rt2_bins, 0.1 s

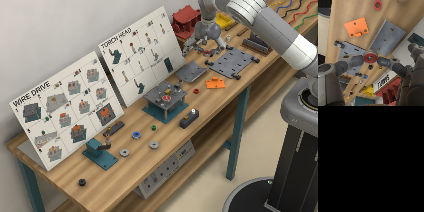R -66 -556 1012, -13 -5 -99, 37 -93 0, 28, tips 0 -28 159, 30 94 176, 0 24 160, -30 103 173. Base. Camera 1396 296 2221, -59 -45 -68, -61 79 0

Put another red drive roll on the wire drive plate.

0 128 128 128 128 128 128 233 128 128 128 128 128 128 128 128 128 128 128 128 128 128 128
